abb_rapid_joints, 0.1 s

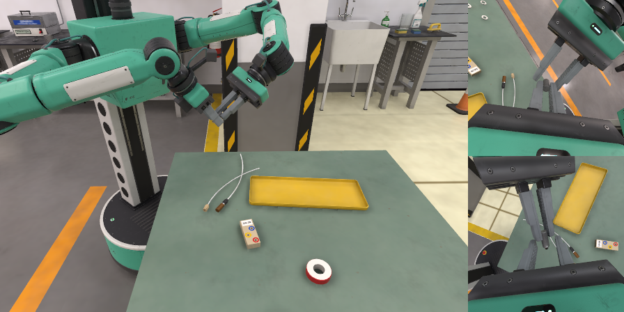R joints 92 47 -79 104 -78 68 -13, 613 -124 1034, 19 54 -82, 94 -34 -1, 34. L joints 105 17 -108 75 -18 57 130, 621 -101 1043, -28 -77 -57, -93 7 37, 12. Torso joints 559. Camera 1102 -624 1366, -54 64 -55, 77 64 -1
T_ROB_R: MoveAbsJ [92.0,47.0,-79.1,103.7,-77.6,67.9,-13.3], vmax, fine, tool0;
T_ROB_R: g_MoveTo 34.0;
T_ROB_L: MoveAbsJ [105.4,16.8,-108.2,75.1,-18.1,56.8,129.6], vmax, fine, tool0;
T_ROB_L: g_MoveTo 11.9;
Set_torso [558.7];

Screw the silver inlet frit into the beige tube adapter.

T_ROB_R: MoveAbsJ [91.9,47.4,-79.0,104.0,-77.5,68.0,-13.4], vmax, fine, tool0;
T_ROB_L: MoveAbsJ [105.4,17.3,-108.2,75.0,-18.1,57.2,129.4], vmax, fine, tool0;
T_ROB_L: g_MoveTo 8.9;
